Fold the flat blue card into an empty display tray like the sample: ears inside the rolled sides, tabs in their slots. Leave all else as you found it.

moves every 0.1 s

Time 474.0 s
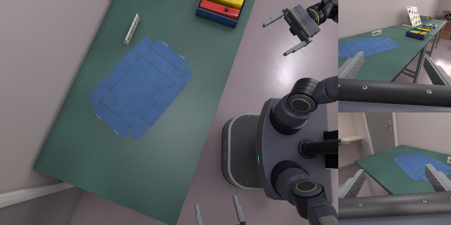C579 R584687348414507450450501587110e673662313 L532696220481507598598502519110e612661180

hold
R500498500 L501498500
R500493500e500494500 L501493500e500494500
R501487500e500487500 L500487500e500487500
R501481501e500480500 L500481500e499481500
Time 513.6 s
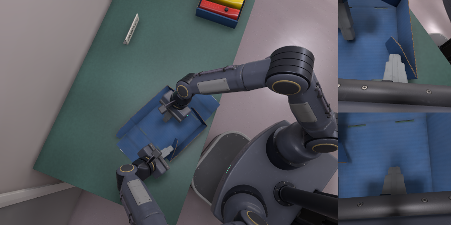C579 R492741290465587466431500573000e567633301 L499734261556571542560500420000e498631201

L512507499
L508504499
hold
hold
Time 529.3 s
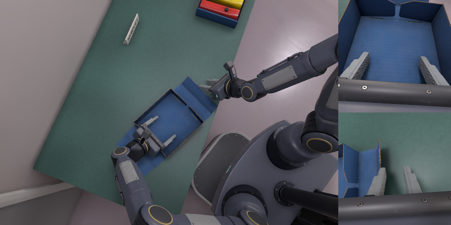C579 R530734324439574529569532565032e603623315 L493740283559558555568500427092e487645211

R487495487483498511500e527519535
R489487490485498511500e530516528
R489484489489498509500e523512519
R487484488493499506500e513508512
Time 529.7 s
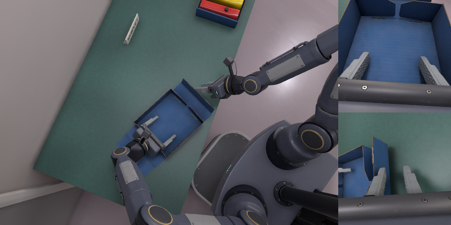C579 R525731319429569513562554557032e614629326 L493740283559559555568500427092e487645211

R485487485496499504500e500504505
R484490484499500502500e491502500
R483496483e483503501
R483501483e480507505
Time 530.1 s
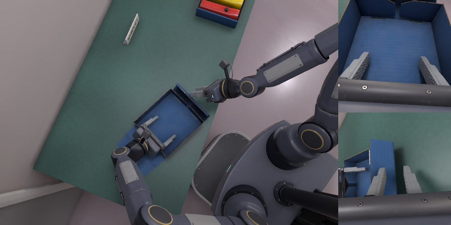C579 R519727313426567510560557556032e611630327 L493740283559559555568500427092e487645211

R482504483501500498500e476509505
R483506483503500496500e472507501
R484506484507500493500
R486505486510499490500
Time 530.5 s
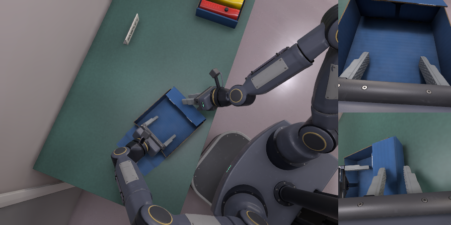C579 R512729307430570513563552558032e600632327 L493740283559559555568500427092e487645211

R490506490512500487500
R495510494514500486500
R499513497514500485500
R501513500513500485500
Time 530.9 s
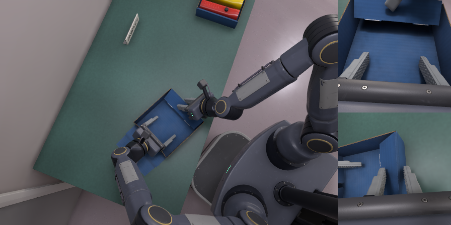C579 R509732304443578526570528566032e587628316 L493740283559559555568500427092e487645211

R501512502514500485500
R500511504512500486500
R497510507508500488500
R494510510503500491500
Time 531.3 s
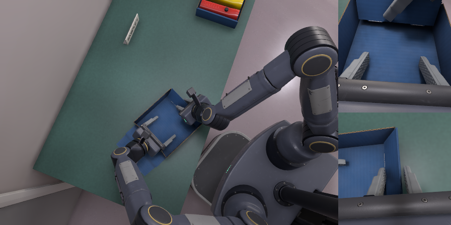C579 R508737306459583539573503568032e577631310 L492740283559559555568500427092e487645211

R494509511500500494500
R495508510498500497500
R497505506
hold
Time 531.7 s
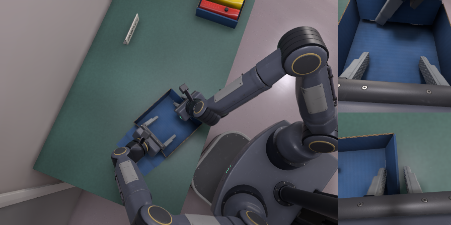C579 R506740309464585538573500569032e575633312 L492740283559559555568500427092e487645211

hold
hold
R502499501500500500468
R502499502
R503499502
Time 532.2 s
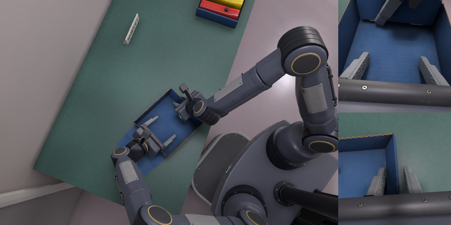C579 R506740309464586537573500569033e575633312 L492740283559558555568500427092e487645211

R503499502
hold
R502498502
R500498500500500500500
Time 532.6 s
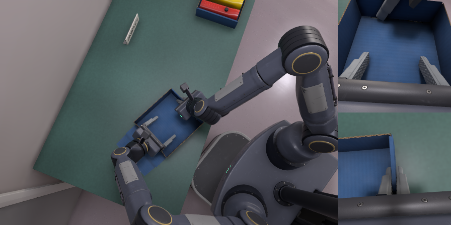C579 R507740310465586538573500568006e575633313 L492740283559558555568500427092e487645211

hold
hold
R499498502503500503506
R498498503506500506500
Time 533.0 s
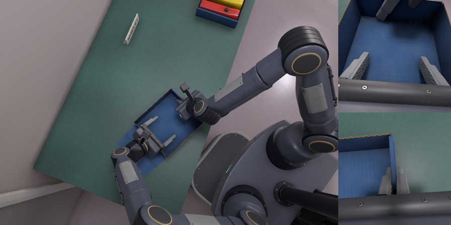C579 R507740310464585538573500568006e575633312 L492740283559558555568500427092e487645211

R497499504508500508500
R498500505509500508506
R498501505509500509500
R498503506510500510500
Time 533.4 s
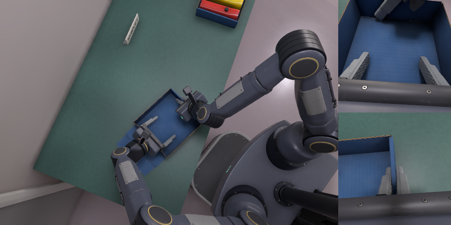C579 R506740311458579545573500568006e573633310 L492740283559559555568500427092e487645211

R498504505509500508500
hold
hold
R500506504505500505506
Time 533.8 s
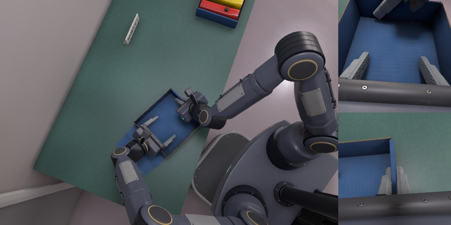C579 R505739311455576547573500568007e573633309 L492740283560558555568500427092e487645211

hold
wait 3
R500508504
R500510504
R500511504506500504500
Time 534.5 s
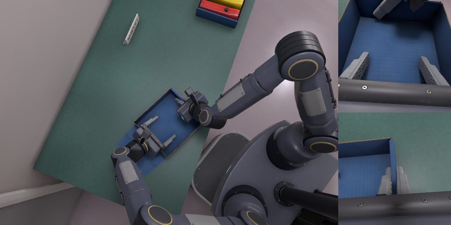C579 R505739311455576547573501568007e573633309 L492740283560558555568500427092e487645211

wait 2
R500513504
R500515504
R500516504
hold
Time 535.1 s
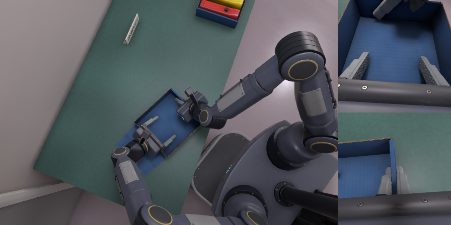C579 R505739311455576547573501568007e573633309 L493740283560558555568500427092e487645211

hold
hold
hold
hold
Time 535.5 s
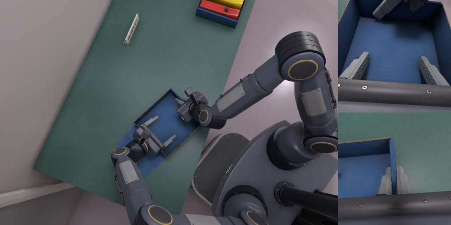C579 R505739311455576547573501568007e573633309 L493740283560558555568500427092e487645211

R500513504 L501501500501499499460
R500509504507500503500 L500496499501499499460
R499506503 L500490499501500499460
R499503503507500503500 L500483499501499499500
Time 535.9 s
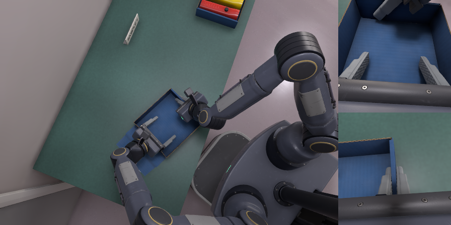C579 R505739311456576548573499568007e573633309 L492739282560558556568500427092e487644210

L498478498499495500500
L496476496497491501460
L493477494494487501467
L490480492493483501500
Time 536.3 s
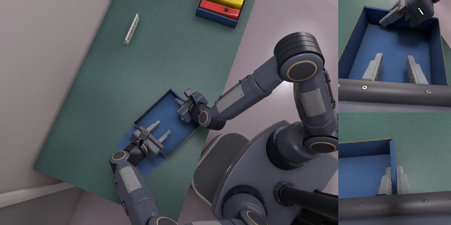C579 R505739311455575549573499569007e572633309 L491730281553560560576497435037e493636206

L486484489493481501500
L483489486493481502500
L481493485493482502500
L481496485493482501500
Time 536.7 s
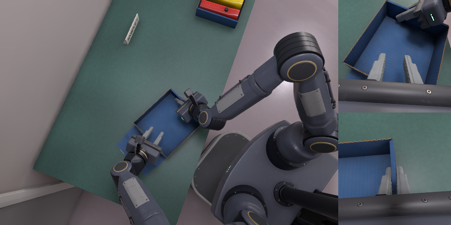C579 R505739311455575549573499569007e572633309 L484725276535568565590494458033e501628200

L481498484493481501500
L481499484492481501500
L481499483492482502500
L481499484493482502500
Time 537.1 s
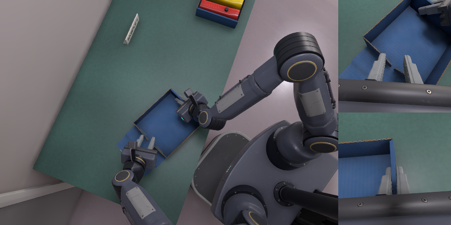C579 R505739311455575549573499569007e572633309 L476724269517575564598492483033e507623197

L480499484493481502500
L480499484493481501500
L481500484493482501500
L481500483493482501500
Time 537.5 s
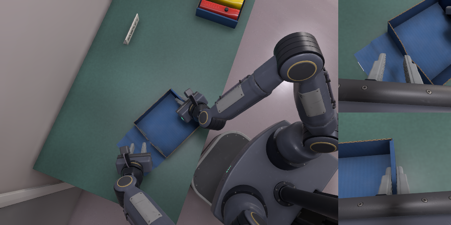C579 R505739311455575549573499569007e572633309 L467724263499581559599494511033e512620196

L481502483492482502500
L482505484493482502500
L482507485494482502500
L482509485497482503500
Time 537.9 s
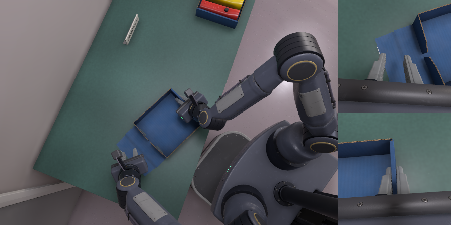C579 R505739311455575549573499569007e572633309 L459726256483586548593498536033e515619199

L482511486502484506500
L484512486506485508500
L489509488506488507500
L494506492505491505500
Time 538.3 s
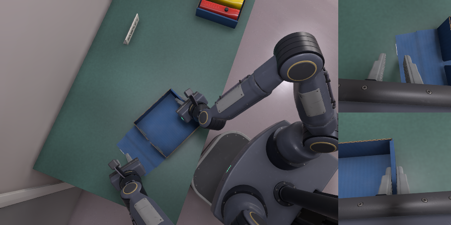C579 R505739311455575549573499569007e572633309 L452730251465581547583503555033e510621193

L496504496504494504500
L496505496504494504500
L497504496504493505500
L496503496505492506500
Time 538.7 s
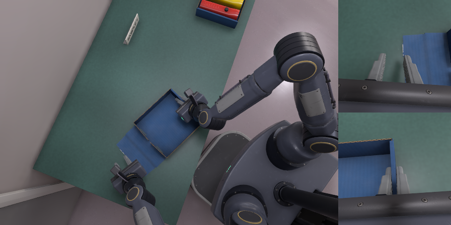C579 R505739311455575549573499569007e572633309 L450733249456576548577505563033e503629178

L495500497505493505500
R500504503505501503500 L497499499503496503500
hold
hold
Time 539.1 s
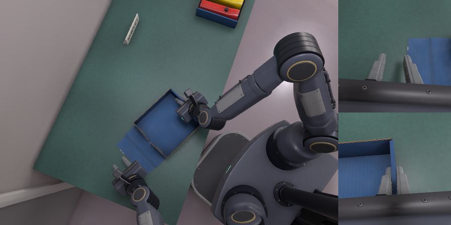C579 R505739311455575549573498569007e572633309 L449733248450572548573505568033e499635170

hold
hold
hold
L501499501
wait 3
L500507500
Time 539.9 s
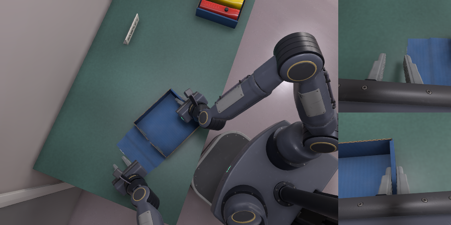C579 R505739311455575549573498569007e572633309 L449733248450572548573505568033e499635170

L500514499
L501516499
L501512499
L501509500
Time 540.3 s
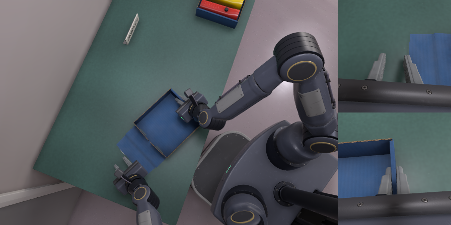C579 R505739311455575549573498569007e572633309 L449739248450572548573505568033e494640168

L501508500
hold
hold
hold
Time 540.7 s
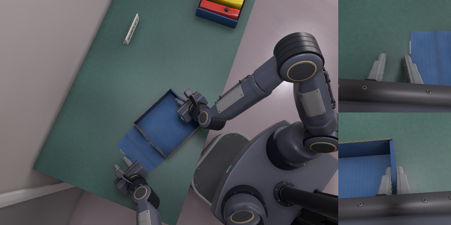C579 R505739311455575549573498569007e572633309 L449741248450572548573505568032e493643167

L504500503
L507500505
L507499505
L504496503
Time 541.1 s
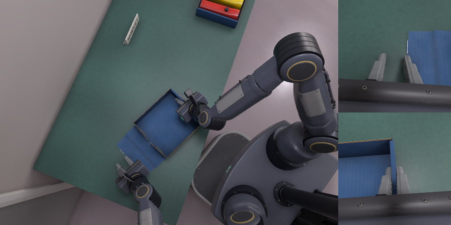C579 R505739311455575549573498569007e572633309 L450741249449572548573506569031e492643168

L503492503
L503488502
L500492500
L498499497
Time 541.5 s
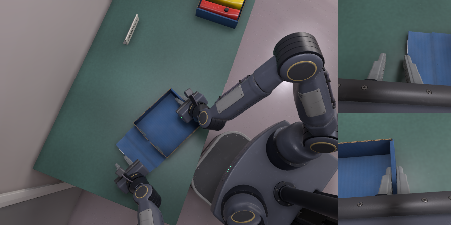C579 R505739311455575549573498569007e572633309 L450738249450572548573506568032e495639169

L497506497
L499508499
L503506503
L506501505
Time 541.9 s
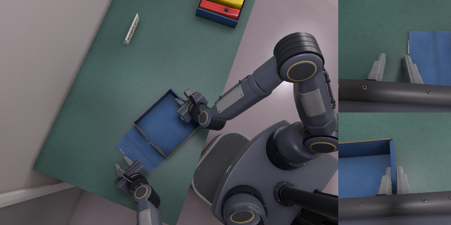C579 R505739311455575549573498569007e572633309 L450740249450572548573505568032e493642168

L506496504501500499500
L505492503502500498500
L505490504504501495500
L506490505506501491500
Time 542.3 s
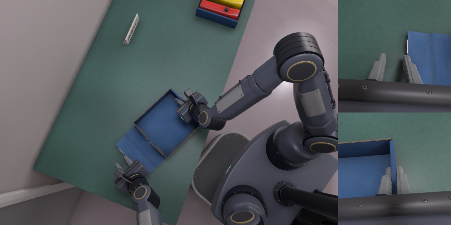C579 R505739311455575549573498569007e572633309 L450738249453573550573500569031e494640168

L507490506507501488500
L509491508508501486500
L512492511509502484500
L515494514510502483500
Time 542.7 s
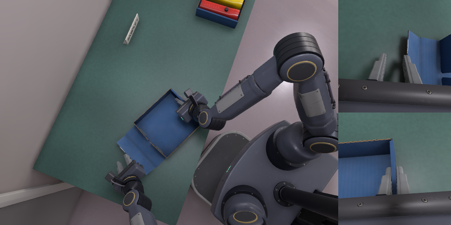C579 R505739311455575549573498569007e572633309 L452734251467575558571479567030e499633173

L518497517511503482500
L518500517511503482500
L513495513510502483500
L511488511509502484500
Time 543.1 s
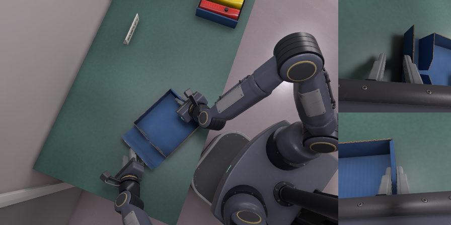C579 R505739311455575549573498569007e572633309 L458733257488571569564453560032e499631180

L512484511508502488500
L514484512506501493500
L516486514
L517490515501500499500
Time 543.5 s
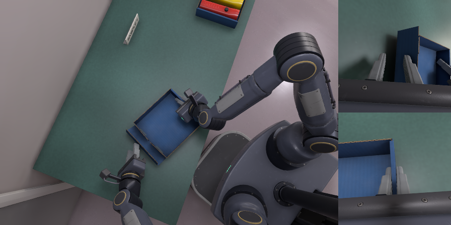C579 R505739311455575549573498569007e572633309 L463727262495567574560443556032e501629181

L518496516
L519500517
L519504517499500501500
L518506517497500503500
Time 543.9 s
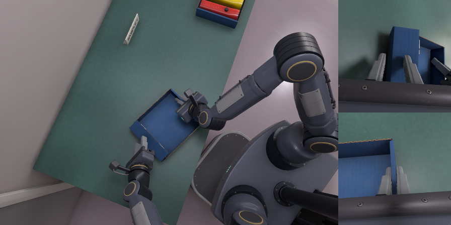C579 R505739311455575549573498569007e572633309 L470728269494567574560443557033e502628183

L517506516493500507500
L516505514489501511500
L511507509487501513500
L507510505486500514500
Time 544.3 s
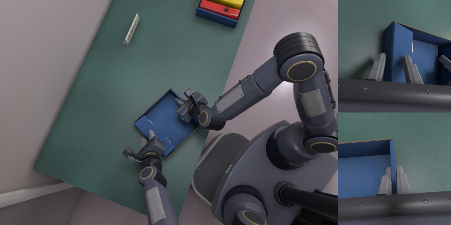C579 R505739311455575549573498569007e572633309 L476730274484576563568462563033e503626188

L502513502486500514500
L501513501486500514500e513492537
L499512500485500514500e516492542
L497510500486500514500e519493543
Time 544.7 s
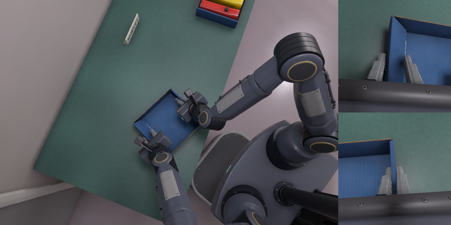C579 R505739311455575549573498569007e572633309 L476735274468582548573489568033e508623202

L493510503488500509500e518496543
L491510506491500503500e519499544
L490510508494500499500e521501545
L491507507496500499500e522502542
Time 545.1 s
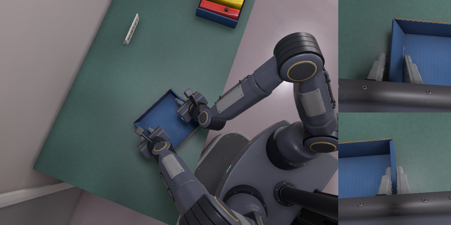C579 R505739311455575549573498569007e572633308 L472740277465585538573500568033e516622220

L493503504e516502527
Le507501510
hold
hold
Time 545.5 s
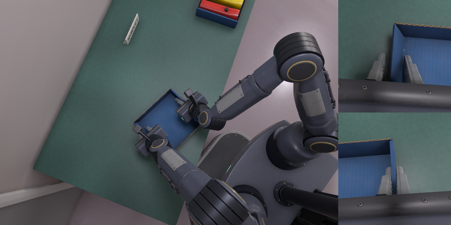C579 R505739311455575549573498569007e572633308 L471740277465586537573500568033e520623227

hold
R499502501503501503534 L500500499500500500467
R498499500501500503500 L499500498
R498497500501500503500 L499500498
R500497499501501502500 L499499498
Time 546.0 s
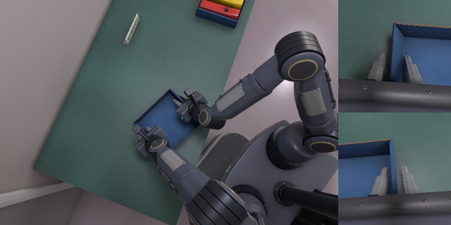C579 R505738311454575548573500569031e573633309 L470740277465586537573500568033e520623226

R501497499 L500499498
R501497499 L501499499
hold
hold
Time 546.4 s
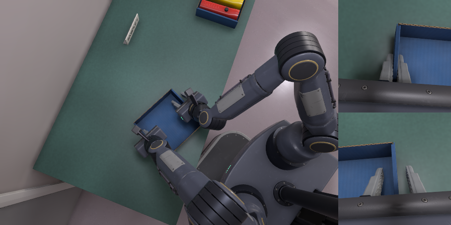C579 R505737311454574549573500568041e573633308 L470740277465586537573500568006e520623226

hold
L501500500500500500497
L501500500500500500506
hold
hold
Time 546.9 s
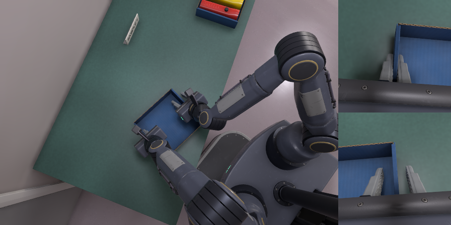C579 R505738311454574549573500568041e573633308 L470740277465586537573500568006e520623226

L501504499502500502500e474505478
L499501501506500505500
L496499502508500507506
L495500503508500508500
